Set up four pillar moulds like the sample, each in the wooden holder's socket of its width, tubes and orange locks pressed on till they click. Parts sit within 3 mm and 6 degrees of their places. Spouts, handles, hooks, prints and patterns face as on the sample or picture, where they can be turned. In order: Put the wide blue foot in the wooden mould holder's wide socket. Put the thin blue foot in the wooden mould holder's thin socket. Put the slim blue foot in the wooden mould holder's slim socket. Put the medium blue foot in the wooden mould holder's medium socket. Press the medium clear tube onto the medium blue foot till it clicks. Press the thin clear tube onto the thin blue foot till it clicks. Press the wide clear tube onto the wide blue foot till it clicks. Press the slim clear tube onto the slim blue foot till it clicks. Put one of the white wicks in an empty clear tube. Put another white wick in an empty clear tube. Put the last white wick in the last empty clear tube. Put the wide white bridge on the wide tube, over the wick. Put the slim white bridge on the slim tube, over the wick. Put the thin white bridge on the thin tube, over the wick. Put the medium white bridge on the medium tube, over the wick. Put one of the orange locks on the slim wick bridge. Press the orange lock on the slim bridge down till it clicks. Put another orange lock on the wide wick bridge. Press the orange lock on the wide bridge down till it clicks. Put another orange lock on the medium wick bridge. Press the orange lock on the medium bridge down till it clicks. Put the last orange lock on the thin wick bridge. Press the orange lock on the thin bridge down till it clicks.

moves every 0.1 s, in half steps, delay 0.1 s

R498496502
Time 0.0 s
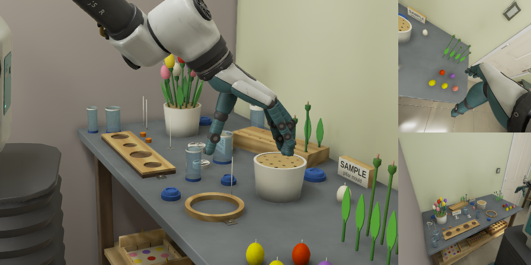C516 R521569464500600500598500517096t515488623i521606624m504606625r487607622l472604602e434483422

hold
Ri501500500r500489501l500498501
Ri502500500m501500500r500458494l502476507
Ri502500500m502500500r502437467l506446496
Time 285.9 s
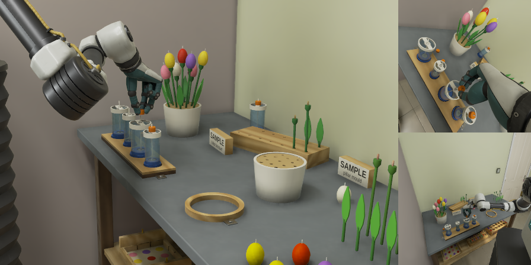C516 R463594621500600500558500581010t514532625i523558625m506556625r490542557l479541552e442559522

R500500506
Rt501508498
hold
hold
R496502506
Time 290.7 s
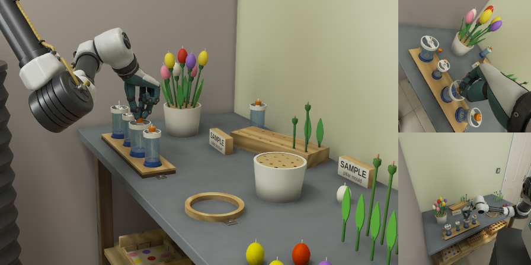C516 R461598623501600501558499582001t515538625i521554626m504555626r491540566l479539560e433566525

Ri501505500m499499499
R498514500t502499499m499498498
Rt503499500m500497498
R498510500t502499501i500502501
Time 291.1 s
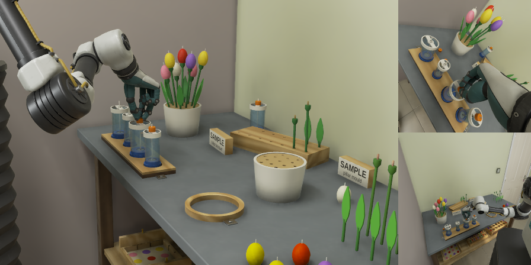C516 R461598622501600501558499582002t514538624i521555625m503555625r491540566l479539560e433567525

R498504500t501500500i500500501m500499500
R498500500t499499500i500501500m500501501
R500496502t499497500i500503500m500504501
R500492502t500495500i500506500m499506500
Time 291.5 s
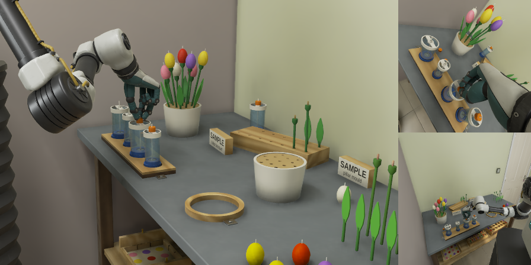C516 R461598622500600501558499582003t515538623i521555625m503555625r491540566l479539560e433566524

R498486502t500486501i501514501m500513500
R498482502t501489501i501511501m502511500
R498474502i502507500
R498468502m502503500
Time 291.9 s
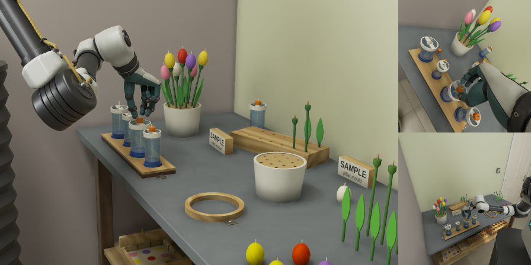C516 R462596622500600500558500581025t514527624i522567626m503567625r491540566l479539560e436565524

R498478502m501501500
Rm501500500
hold
hold
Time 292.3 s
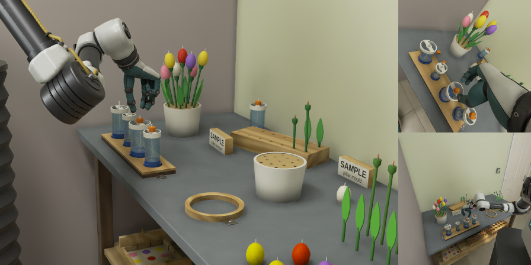C516 R462592622500600500558500581030t515524624i523569625m506569625r491540566l479539560e440561524

R498490522
R499484542502498500500
R503486566502496500500
R510496579502494500500
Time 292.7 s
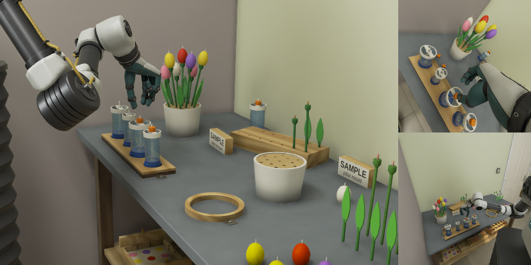C516 R462591626500600501558499582030t515524624i523569625m506569625r491540566l479539560e436567530

R515508586502490502500
R517520584500486500500
R514532577500482498500
R506540573500482496500
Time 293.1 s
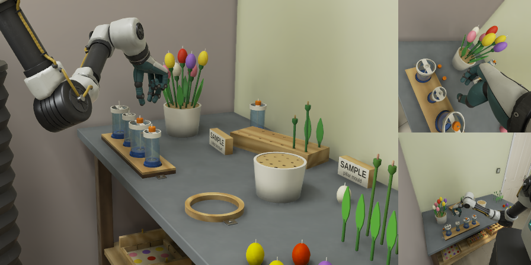C516 R465593645499600501550499587030t515524624i523569625m506569625r491540566l479539560e427576552

R494544570500486496500
R480544569500490498500
R470540570500496498500
R468534570500502498500
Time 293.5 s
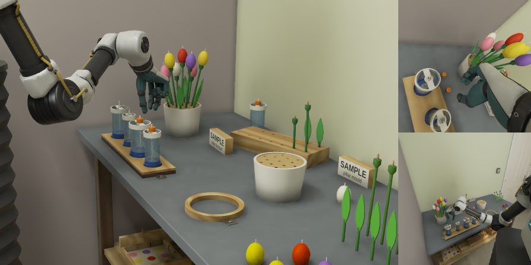C516 R464603660500600501542499591030t515524624i523569625m506569625r491540566l479539560e419577569

R466530569500506500500
R471526564500508500500
R478524546500506500500
R488522525500504500500
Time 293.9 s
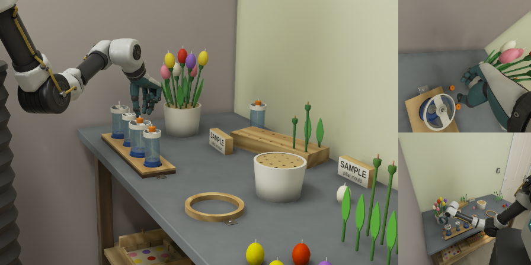C516 R458610675500600500545500589030t515524624i523569625m506569625r491540566l479539560e409576584

R493512507
R496502500
hold
hold
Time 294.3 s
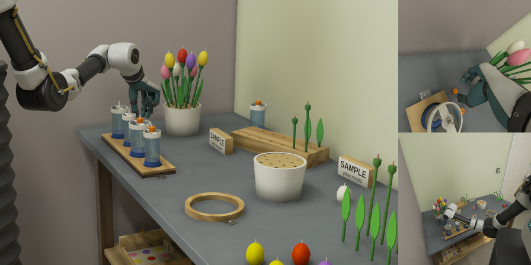C516 R457613677500600500546500589030t515524624i523569625m506569625r491540566l479539560e407575587

hold
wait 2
R498494496
hold
R498496496
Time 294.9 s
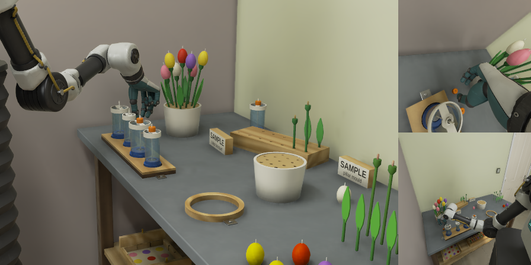C516 R457613677500600500546500589030t515524624i523569625m506569625r491540566l479539560e407575587

hold
hold
R500510500
R502524498
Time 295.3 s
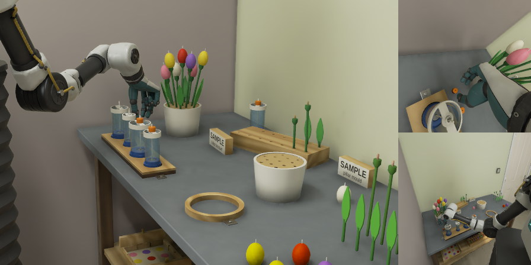C516 R457613676500600500546500589030t515524624i523569625m506569625r491540566l479539560e407575586

R504532498
R506534498
R504536500
R500534500
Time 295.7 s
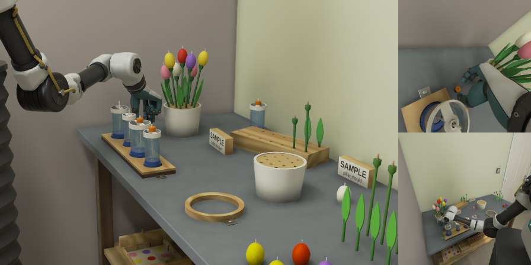C516 R458621676499600500546500589030t515524624i523569625m506569625r491540566l479539560e408575586

R498526500
R498518498
R498508498
hold
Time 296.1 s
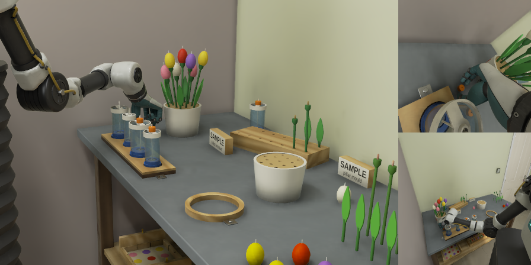C516 R459627677500600500546500589030t515524624i523569625m506569625r491540566l479539560e408575586

hold
Rt500505500i500496500m500495500
hold
Rt500505500i500496500m500495500
Rt500505500i500496500m500495500
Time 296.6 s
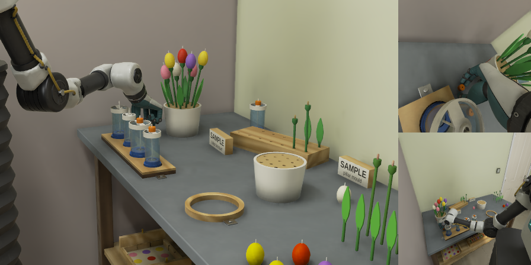C516 R459627676500600500546500589022t515528624i523566625m506565625r491540566l479539560e408575586

Ri500496500m500495500
Rt500505500i500496500m500495500
Rt500505500i500496500m500495500
Rt500505500i500495500m500495500
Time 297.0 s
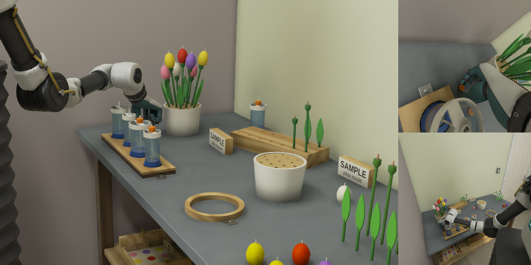C516 R459627676500600500546500589013t515532625i524561625m506559626r491540566l479539560e408575586

Rt500501500i500501500m500495500
Rt500503499i500499499m500499499
Rt501508498i499497499m500498499l500500499
Rt501511497i499495499m500497498r500500497l500500497
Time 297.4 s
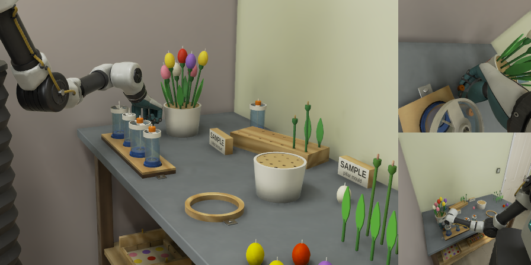C516 R459626676500600500546500589011t515532625i524561625m506556626r491540566l479539560e408575586

hold
Rr500500497l501500497
Rr500500497l501500498
Rl500500498
Rr499500497l500500498
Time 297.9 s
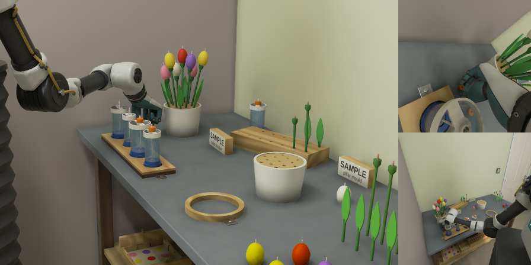C516 R459627676500600500546500589009t515534625i524560626m506556625r491540561l479539556e408575586

hold
Rr500501498l500501498
hold
R498492500
R498480498r499501499l500501499
R503470486502498500500t500507498r499501499
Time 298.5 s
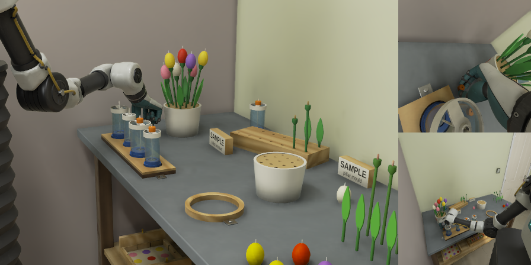C516 R459626676500600500546500589009t515534625i524561626m506556625r491541558l479540553e408575586

R513462467502494500500t500506499i500496499m500498499r500501500
R514450453502486498500l500500501
R506434448500478498500t500506498r500500501
R493420457498472498500t501507498m500497499
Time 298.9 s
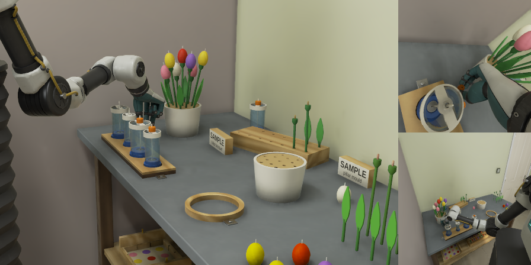C516 R461619671500600501542499591010t515534625i524560626m506557626r490542558l478541553e411577579

R482410470496468500500
R471410484498468500500t501508497i499495498m500496498
R460414493500472502500r500501499l501500499
R446430496500478504500t501508498
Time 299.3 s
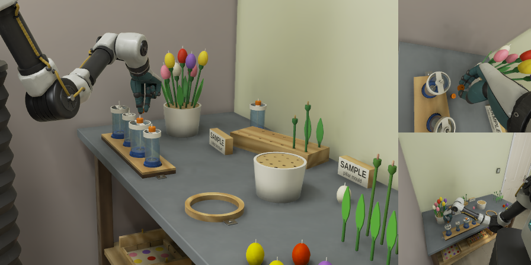C516 R458602664501600500521499598009t515534625i524560626m507557626r490541559l478541553e417577573

R432452496500486504500i499496499
R434480497500492502500
R452502498t502508498m499497499
R474510500498498500500t501507498i499496499m499498499
